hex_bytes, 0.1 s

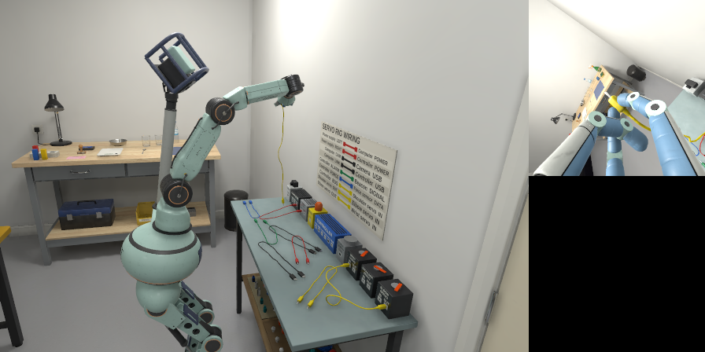R 96 176 1727, -14 39 91, 12 92 -37, 18, tips 0 28 101, 13 2 146, -11 1 144. Base. Camera 795, 1 32 95, 100 -3 0

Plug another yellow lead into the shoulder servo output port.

800800800800800800F9A8008008008008008008008008008007F2800
